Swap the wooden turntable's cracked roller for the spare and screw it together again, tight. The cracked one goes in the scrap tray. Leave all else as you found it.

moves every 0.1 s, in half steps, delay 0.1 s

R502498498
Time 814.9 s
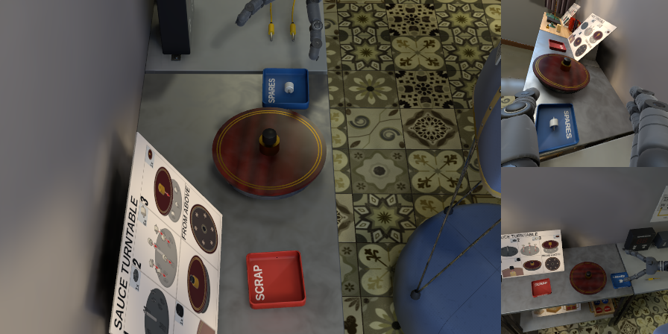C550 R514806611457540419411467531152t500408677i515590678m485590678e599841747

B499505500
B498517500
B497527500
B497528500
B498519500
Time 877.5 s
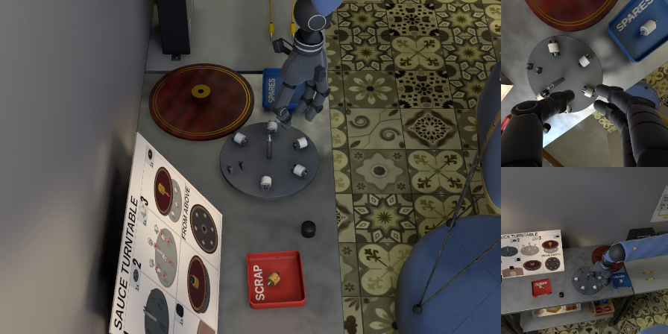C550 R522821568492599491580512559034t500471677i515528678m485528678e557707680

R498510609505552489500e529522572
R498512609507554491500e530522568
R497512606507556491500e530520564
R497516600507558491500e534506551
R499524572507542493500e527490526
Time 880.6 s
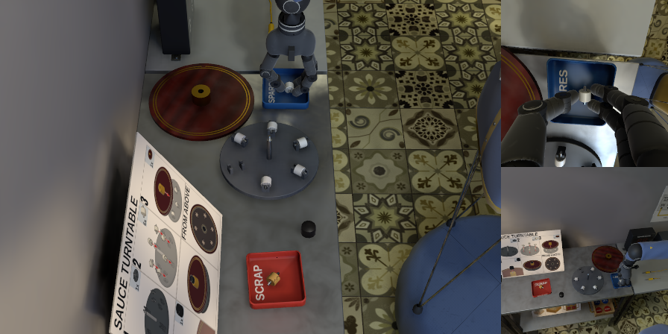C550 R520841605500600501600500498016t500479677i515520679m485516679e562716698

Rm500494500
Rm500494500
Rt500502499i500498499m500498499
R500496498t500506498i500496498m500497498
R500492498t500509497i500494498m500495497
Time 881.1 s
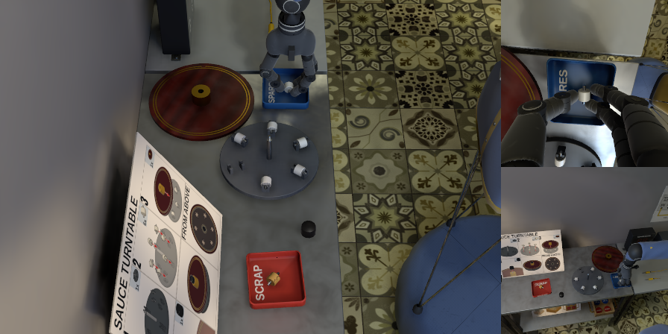C550 R520841605500600500600500498015t500478677i515519678m485512679e563716698

R502484498t500509497i500494498m500494497
R502476498
R500454498500508500500m500494498
R497434492500518500500
R484432464500530500500e503468474
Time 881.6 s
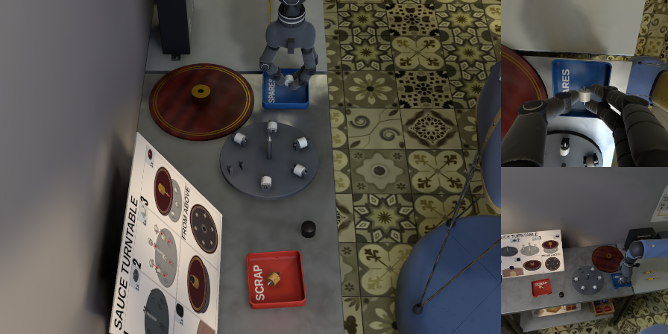C550 R520831605500600500600500492013t500479677i515518678m485512678e566712699

R470440436500540500500e481470445
R458450418500544500500e464482431
R459462414500542500500e459490426
R459470412500542500500e459494424
R457472412500542500500e462492419
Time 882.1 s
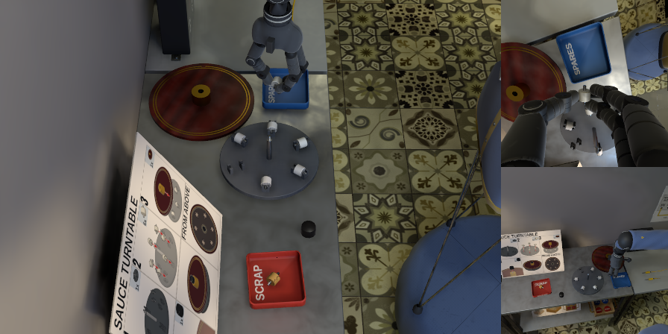C550 R509819585500600500589500454013t500479677i515518678m485512678e558706679

R457478410500540502500e473476408
R455484408500540502500e474478406
R455492408500540502500e465502411
R453500409500540502500e458520418
R455508410498544502500e458530420
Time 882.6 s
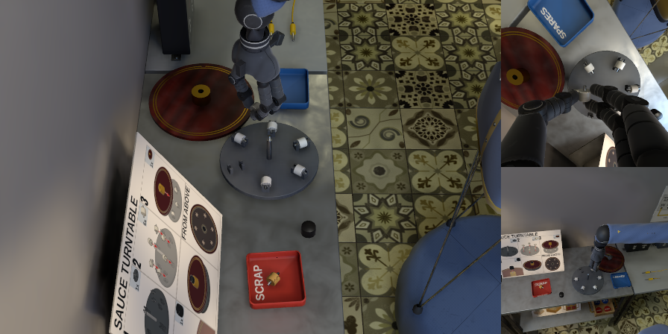C550 R497816560500600501565500424013t500479677i515518678m485512678e549704654

R459514412498548502500e457536422
R465536425500544502500e458546434
R475552444500538502500e460552451
R488556470500526502500e469548478
R497548492500514502500e478538499
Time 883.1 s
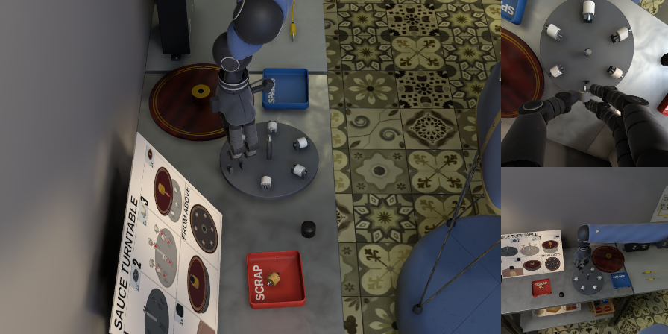C550 R489827543501600500533500406013t500479677i515518678m485512678e539714637

R502526500e487522506
Rt500506498i500496499m500496498e495510505
hold
hold
R502508496500496500500
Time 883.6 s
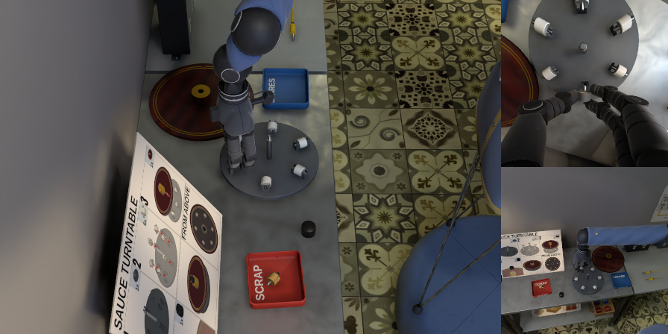C550 R489830543500600500531500405014t500479677i515519678m485512678e538717638

R502518496500494500500
R501520496
R501518496
R502514498
R502512498
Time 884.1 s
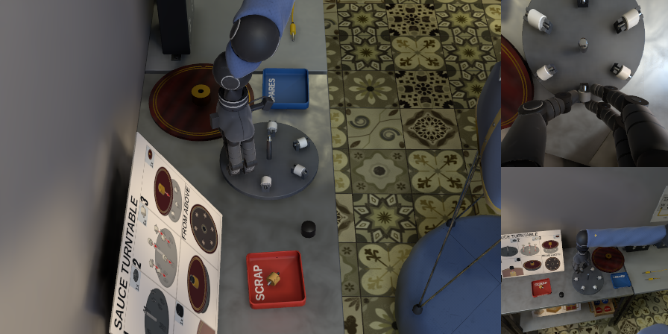C550 R489835542500600500534500406013t500479677i515519678m485512677e536719638

R502512500t500505498m500497500
R502512500
Rt500506498i500495499m500495499
Rt500507498m500494499
R502506502i500495498m500493498
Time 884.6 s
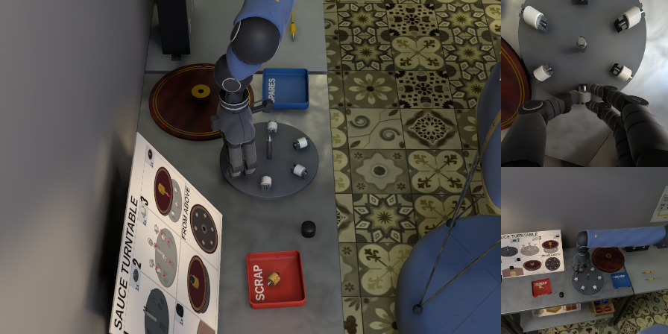C550 R489836542500600499534499406014t500480676i515518678m485513678e536720638

Rt500508497i500494498
Rt500506498i500496499m500495499
Rt500502500i500499500m500498500
R502504502t500499500i500501500m500501500
Rt500498500i500502500m500502500
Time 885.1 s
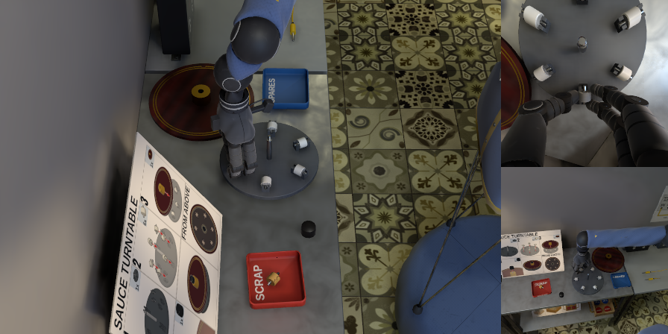C550 R489836542500600499534499406015t500479677i515519678m485514678e536720638

Rt500496500i500503500m500503500
Rt500496500i500504500m500503500
R502494500500498500500t500492500i500507500m500511500
R502466498500488502500t500495500m500512499
R502438500501476504500e523456497
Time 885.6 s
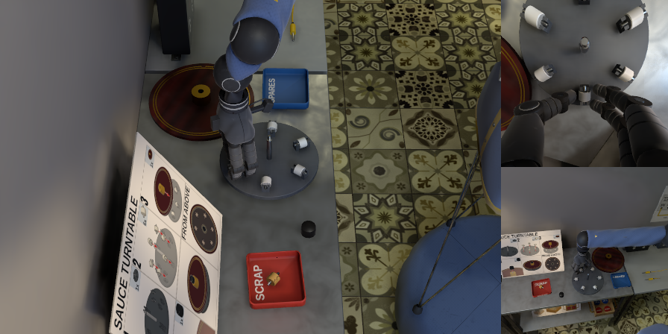C550 R489834543499600499538499407032t500471677i515526678m485525678e537719639

R499428510501456506500m500503500e534440502
R495436524501436508500t500496500i500505500m500503500
R491452537503420508500t500488500i500513500m500510500
R490468547505410511500t500487500i500514500m500512500e536452531
R487476557507406511500i500510500e540454535
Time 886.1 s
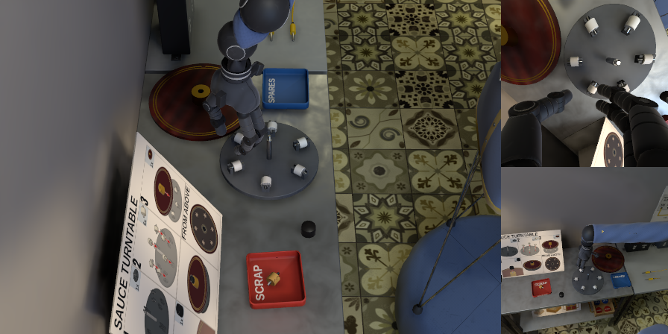C550 R486820550492600499585506447053t500462677i515537678m485537678e547703644

R486476567508406513500e541458543
R485480571510406513500e541462545
R485484571512408514500e539466543
R485492571514410514500e537472539
R483498572517410512500e535476539
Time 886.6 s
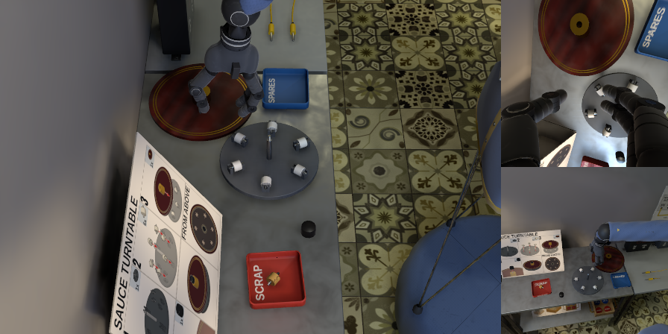C550 R481816570482598497593518532061t500458677i515541678m485541678e559692656

R483502572519410512500e534480537
R485508573518412514500e532482536
R485512569520412515500
R486512565524412515500
R489516557525418513500e511508542
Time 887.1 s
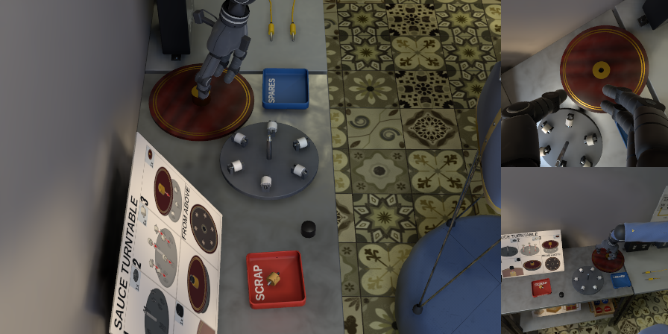C550 R476819589472596496535514593061t500457677i515541678m485541678e568686665

R490516549523426511500e495538570
R491522539517444510500e483558574
R495530526513462508500e477558558
R500524512508480503500e480542532
R502510500504492502500e488520513
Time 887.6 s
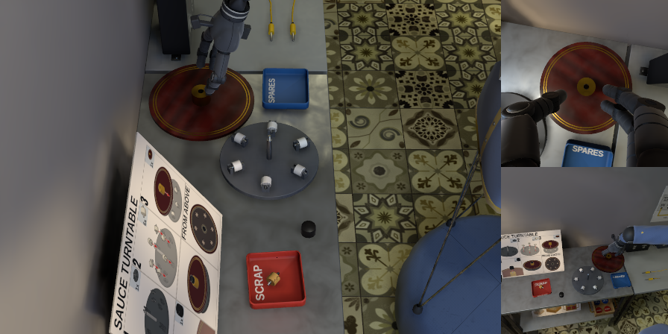C550 R473825599467594495488501599061t500457677i515541678m485541678e565697679

hold
hold
R500502498t500501500i500499500m500499500
R491524495500500498500t500503500i500498500e470546514
R481546494t500510498i500493499m500493499e454566514
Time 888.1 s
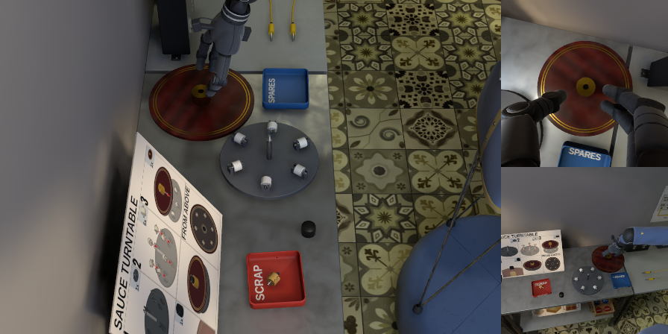C550 R473828598467594496487500599060t500458677i515541678m485541678e562701681

R480554496t500503500i500498500m500498500
R485540494t500510498i500492499m500492499
R495524495t500502501i500498501m500498501
R499510496t500504501i500496501m500496501
Rt500503501i500496501m500496501
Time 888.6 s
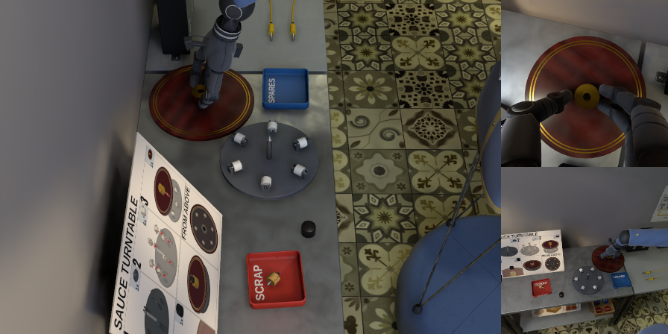C550 R469838598468594496487500599045t500467676i515534678m485535678e556709680

Rt500505500i500495500m500495500
Rt500505500i500494500m500495500
Rt500505500i500494500m500499500
Rt500505500i500499500
Rt500508498i500493498m500493498
Rt500518493i500484495m500483495
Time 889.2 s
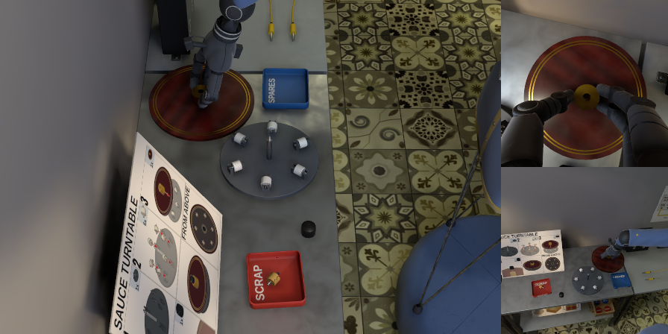C550 R469838597467594496487500599034t500474677i515530679m485531678e556709680

Rt500528487i500475491m500474492
Rt500529487i500475491m500475492
Rt500529487i500474491m500474492
Ri500475491
hold
hold
R502494500
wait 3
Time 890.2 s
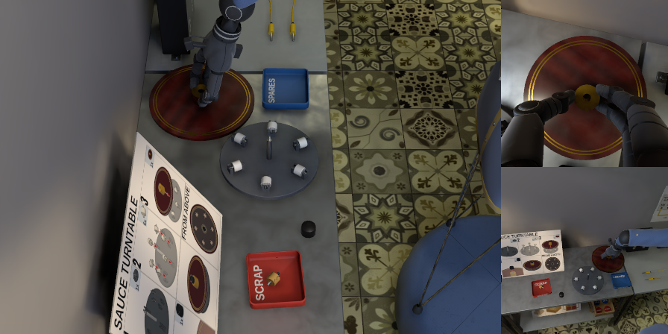C550 R469838598468594496487500599031t500475676i515528678m485530678e556709680

R502464496
R502430496
R502404498500498500500
R504396497500494500500e536456501
R514400482500490500500e535454492
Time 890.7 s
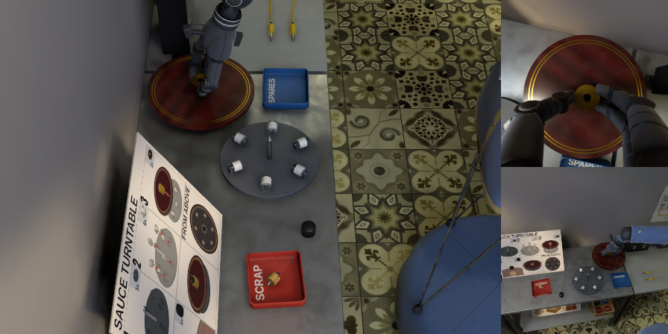C550 R469824598468594495486500599031t500475676i515528678m485530678e563701681

R529414463502488500500e530460488
R545444443502486500500e518470482
R558470427500486500500e507478477
R563484419500488500500e500484472
R565492418500488500500e494488469
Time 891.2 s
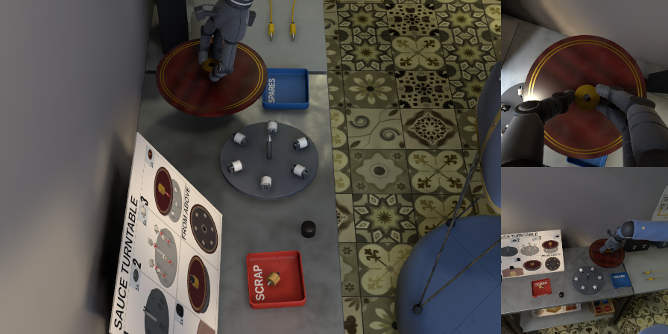C550 R480808584468594492474500597031t500475676i515528678m485530678e568692676

R565494418500488498500e492490467
R567494420500490498500e492488465
R567494420498488500500e494488465
R565496417498488500500e495488463
R564500421500488500500
